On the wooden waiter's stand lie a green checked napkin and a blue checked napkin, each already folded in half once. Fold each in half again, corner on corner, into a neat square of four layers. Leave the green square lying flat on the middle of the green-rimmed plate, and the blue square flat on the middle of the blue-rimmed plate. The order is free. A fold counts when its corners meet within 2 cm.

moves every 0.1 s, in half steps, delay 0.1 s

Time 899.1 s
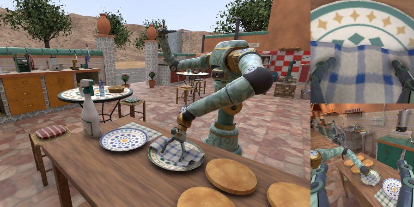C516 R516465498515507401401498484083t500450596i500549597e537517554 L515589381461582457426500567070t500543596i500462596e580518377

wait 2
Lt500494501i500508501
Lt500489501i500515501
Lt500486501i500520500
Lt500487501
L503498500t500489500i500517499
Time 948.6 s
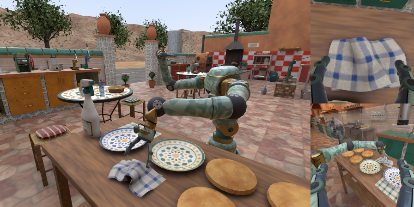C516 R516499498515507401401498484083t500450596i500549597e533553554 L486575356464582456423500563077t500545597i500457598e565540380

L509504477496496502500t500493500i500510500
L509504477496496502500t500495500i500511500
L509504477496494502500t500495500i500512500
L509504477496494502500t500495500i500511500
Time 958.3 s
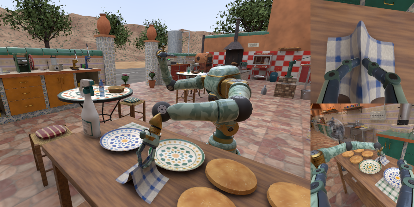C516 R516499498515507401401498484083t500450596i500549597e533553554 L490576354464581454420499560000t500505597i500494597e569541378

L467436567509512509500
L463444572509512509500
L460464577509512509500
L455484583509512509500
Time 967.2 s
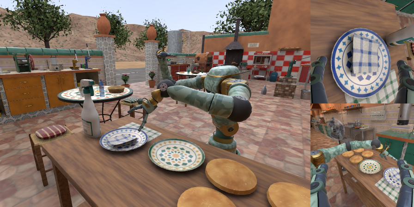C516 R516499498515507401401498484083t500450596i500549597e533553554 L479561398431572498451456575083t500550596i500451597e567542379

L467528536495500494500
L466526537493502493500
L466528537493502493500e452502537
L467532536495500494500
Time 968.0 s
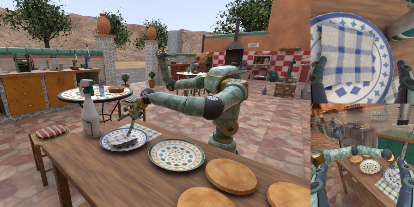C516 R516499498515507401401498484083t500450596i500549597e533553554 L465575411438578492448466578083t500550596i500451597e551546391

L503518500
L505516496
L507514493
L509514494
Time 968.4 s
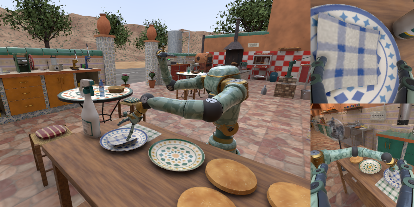C516 R516499498515507401401498484083t500450596i500549597e533553554 L465580411438578492448466578083t500550596i500451597e551548391

L509514494
L508512496
L506508499
L506506502
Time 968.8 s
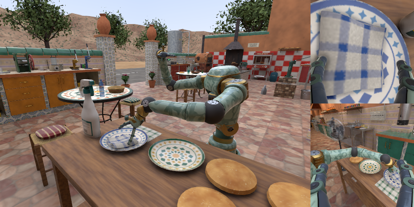C516 R516499498515507401401498484083t500450596i500549597e533553554 L466583410438578492448466578083t500550596i500450597e552549390

L508504503
L509500504
L511500508
L513500509
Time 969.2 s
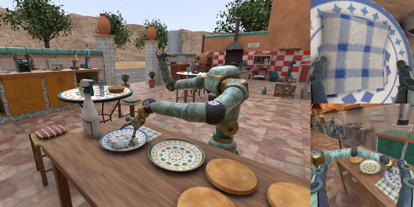C516 R516499498515507401401498484083t500450596i500549597e533553554 L468584410438578492448466578083t500550596i500451597e553549389

L511498508
L508494506
L505486503
L508472503
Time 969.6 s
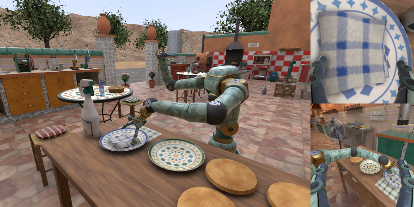C516 R516499498515507401401498484083t500450596i500549597e533553554 L469584412438578492448466578083t500550596i500451597e554549388

L511458505
L515452510497498498500
L520450517492496494500
L525454520489494492500
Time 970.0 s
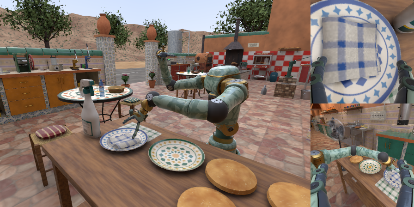C516 R516499498515507401401498484083t500450596i500549597e533553554 L471576413438578491447467578083t500550596i500451597e554546388

L528462520487492491500
L523472516489492492500
L516480512492496494500
L510490507497498498500
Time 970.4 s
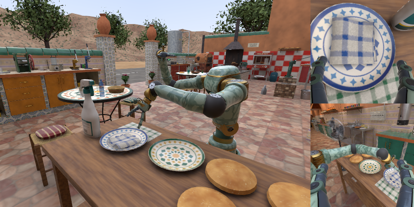C516 R516499498515507401401498484083t500450596i500549597e533553554 L476568417444581481441478578083t500550596i500451597e552542389

hold
hold
hold
L504502515497498498500
L508508530493494495500
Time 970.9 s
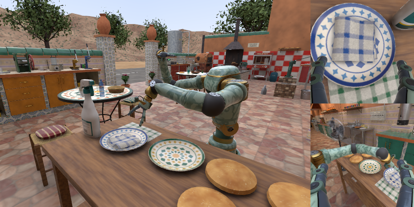C516 R516499498515507401401498484083t500450596i500549597e533553554 L477567418445581480440479578083t500550596i500451597e552542390

L512512548490488493500
L516516563489486492500
L517518569487486491500
L518518567487486491500
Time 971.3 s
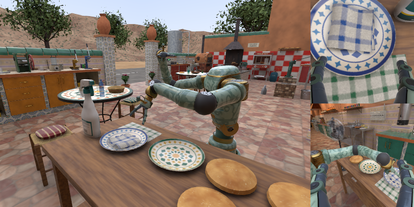C516 R516499498515507401401498484083t500450596i500549597e533553554 L479570427451582470434488574083t500550596i500451597e545542396

L515514558490486493500
L513512547492490494500
L509508531493494495500
L508504520495496497500
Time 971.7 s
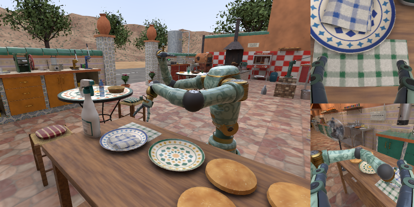C516 R516499498515507401401498484083t500450596i500549597e533553554 L482574440459582459427497568083t500550596i500451597e538543407

L505502511
hold
hold
hold
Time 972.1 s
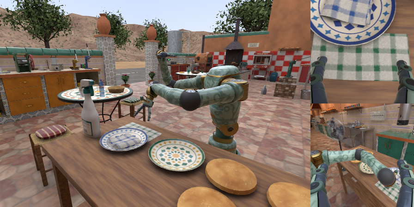C516 R516499499515507401401498484083t500450596i500549597e533553554 L483575443462582457426500567083t500550596i500451597e537543410

hold
hold
L502498497
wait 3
L502510497500498500500
L502522494
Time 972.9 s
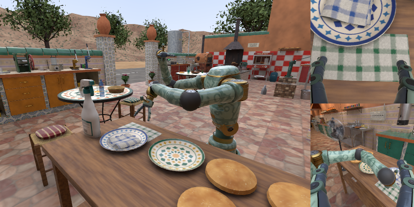C516 R516499498515507401401498484083t500450596i500549597e533553554 L483575442462582457425500567083t500550596i500451597e537543410

L500534493500498500500
L499540492501496498500
L500536493
L502528497
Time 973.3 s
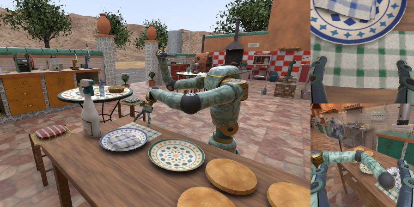C516 R516499498515507401401498484083t500450596i500549597e533553554 L482583441464582456424501565083t500550596i500451597e537547410

L503524500
L503520500
L503516500
L501514498
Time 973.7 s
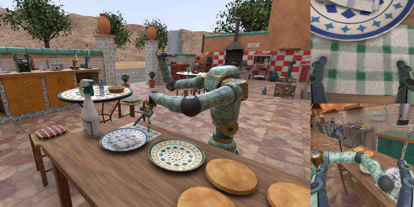C516 R516499498515507401401498484083t500450596i500549597e533553554 L482588441463582456424501565083t500550596i500451597e537549410

L501512498
L504508501
L508504506
L512504511500500500500
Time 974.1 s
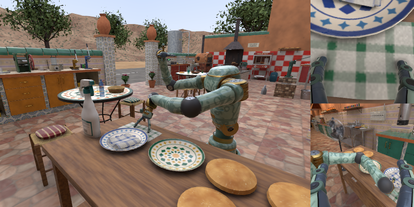C516 R516499498515507401401498484083t500450596i500549597e533553554 L483590441463582456424500565083t500550596i500450597e538551410

L517504517
L519504521
L521504522
L522504521i500501501e496498509
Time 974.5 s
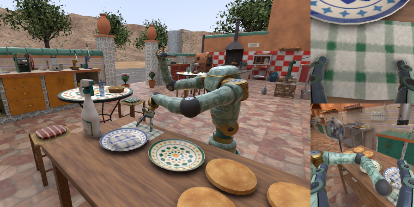C516 R516499498515507401401498484083t500450596i500549597e533553554 L485590445463582456424500565083t500550596i500450596e537551411

L520504520
L519504518
L515504513
L511502508t500499500e497494505
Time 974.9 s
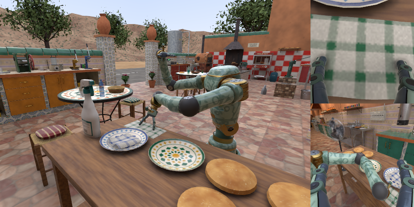C516 R516499498515507401401498484083t500450596i500549597e533553554 L489590449463582456424500565083t500550596i500450597e536551413

L508488503i500502500e496476499
L501472498
L492460487
L486460478t500501500i500499500
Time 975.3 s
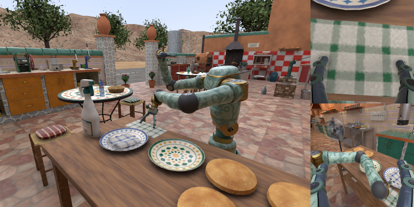C516 R516499499515507401401498484083t500450596i500549597e533553554 L489586449463582456424500565083t500549596i500452597e536547413

L485470477
L487480483i500499500
L494490491
hold
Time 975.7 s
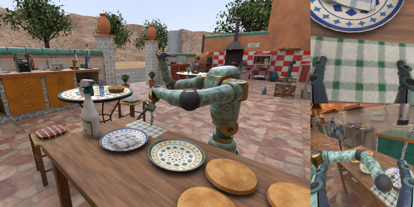C516 R516499498515507401401498484083t500450596i500549597e533553554 L486581445463582456424500565083t500550596i500451597e536543411

hold
L503498500
L501498498
L496504492
L489512485500502503500
L488520486
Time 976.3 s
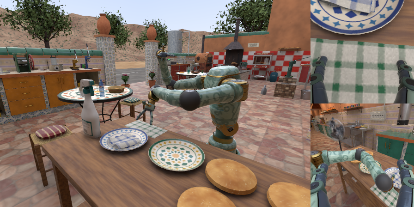C516 R516499499515507401401498484083t500450596i500549597e533553554 L485581444463582456424500565083t500550596i500451597e536543410

L493524490500502500500
L498522496
L501518498
L503516500
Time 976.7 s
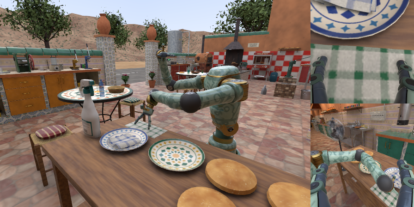C516 R516499498515507401401498484083t500450596i500549597e533553554 L483586442462582457425500566083t500550596i500451597e537546410

L503516500
L503514500
L503512500
hold
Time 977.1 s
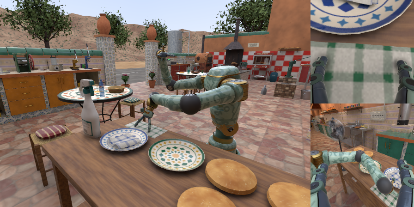C516 R516499498515507401401498484083t500450596i500549597e533553554 L483590442462582457425500566083t500550596i500451597e537547410

hold
L501504498
hold
Lt500496500i500506500
Lt500495500
L501504498501500498500t500494500
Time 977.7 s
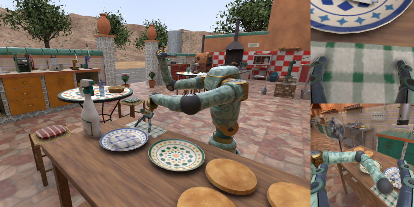C516 R516499499515507401401498484083t500450596i500549597e533553554 L483590442462582457425500566083t500549596i500451596e537548410

Lt500493501i500508501
L503504500500500500500t500493501i500508501
Lt500493501i500508501
Li500509501
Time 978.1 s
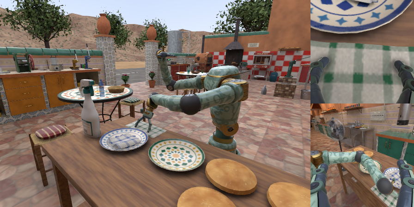C516 R516499499515507401401498484083t500450596i500549597e533553554 L483590442462582457425500566080t500546595i500454595e537548410

Li500509501
Lt500495501i500509501
Lt500498501i500509501
Lt500500501i500509502
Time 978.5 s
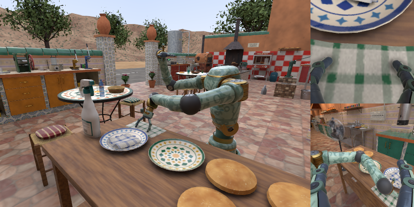C516 R516499499515507401401498484083t500450596i500549597e533553554 L483590442462582457425500566074t500544596i500459595e537548410

Li500509502
hold
Li500508501
L501504498
Li500504501
Lt500493501i500510501
L501496498t500488502i500517501
L503488500
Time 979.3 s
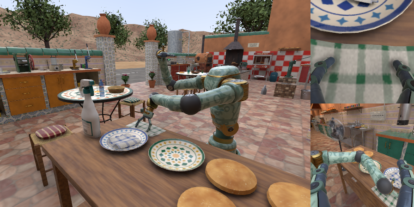C516 R516499499515507401401498484083t500450596i500549597e533553554 L483590442462582457425500566072t500544596i500461596e537548410

L504486501t500491501
L509490504t500504499i500489500
L515494510504500498500
L517498517505500496500
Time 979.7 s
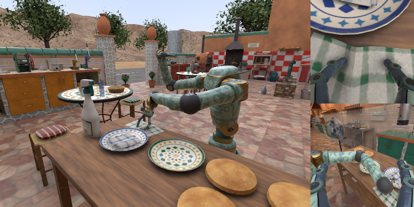C516 R516499498515507401401498484083t500450596i500549597e533553554 L484588443462582457425500566048t500534598i500475597e537547410

L519502518505500496500
L517502514
L510500507501500498500
L503500502501500498500
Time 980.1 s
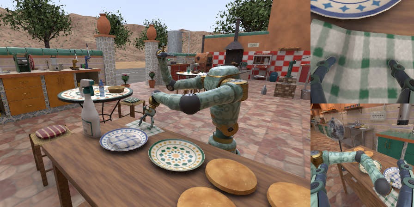C516 R516499499515507401401498484083t500450596i500549597e533553554 L487588446464584460425499566066t500539597i500462597e537547411

hold
hold
L503490500
L501484498t500494500i500505500
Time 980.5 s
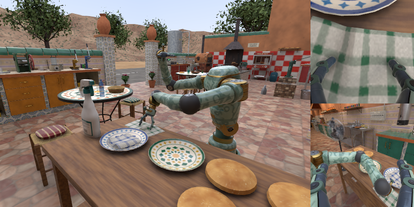C516 R516499498515507401401498484083t500450596i500549597e533553554 L487589447465585460425500566067t500539597i500462597e537547411

L492482501495496497500
L483484503489490492500i500505500
L479486502485490490500i500505500
L477486498485492490500i500505500
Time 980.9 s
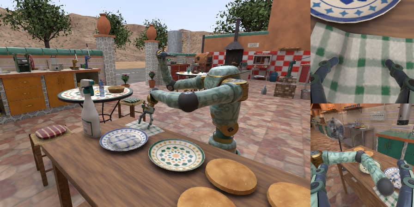C516 R516499498515507401401498484083t500450596i500549597e533553554 L485585447469584456423505563057t500534597i500466597e535546414

L477488488485496487500t500499500
L480494480486498485500t500498500i500503500
L484504481489500485500t500497500
L486512485490500486500t500497500
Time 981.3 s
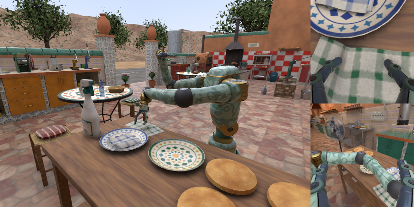C516 R516499499515507401401498484083t500450596i500549597e533553554 L480584445479581445421520559051t500533597i500470597e532543422

L494514491t500494500i500511499
L501514496498500499500t500498500i500501500
L504512498500500503500t500494499i500511498
L504510498502500504500t500501500i500495501
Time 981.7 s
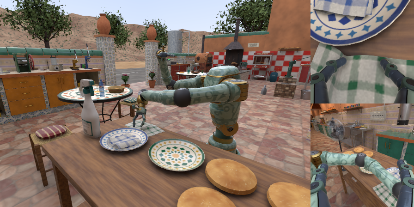C516 R516499499515507401401498484083t500450596i500549597e533553554 L478587443485580442423527558040t500528597i500476596e531545426

L504506498507500510500i500495500
L504506498513500517500t500503500
L505506496514500518500
L505506496514500518500t500502500
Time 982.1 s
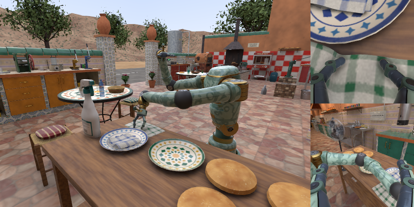C516 R516499499515507401401498484083t500450596i500549597e533553554 L478588443479581446421518559044t500527596i500473597e532546422

L504506498513500517500t500503500
L504506498510500514500
L504506498507500510500
hold
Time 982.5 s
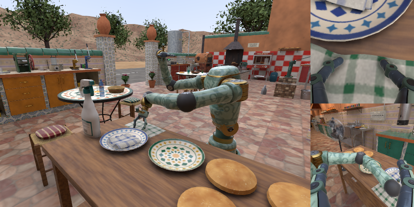C516 R516499498515507401401498484083t500450596i500549597e533553554 L478590442468583453420503560046t500528596i500471596e534547416

L501504498502500501500
Li500500501
hold
Li500501501
Lt500496501i500506501
hold
L503504500503500500500t500495500
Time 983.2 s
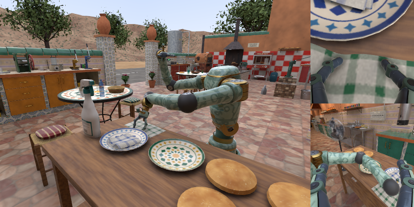C516 R516499499515507401401498484083t500450596i500549597e533553554 L478590442466583455420500560047t500529597i500471596e535547415

Li500505500
L501504498500500500500t500496499
Lt500495500
Li500501500
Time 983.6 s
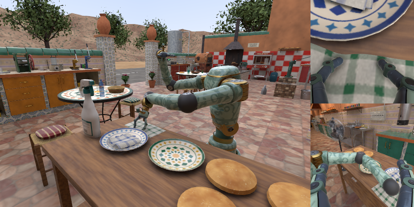C516 R516499499515507401401498484083t500450596i500549597e533553554 L478590442467583455420500560044t500525596i500471596e535547415

Lt500495500i500501500
Lt500495500
L504504498t500495500
Lt500495500
Lt500495500
Lt500494500
hold
hold
Lt500493499
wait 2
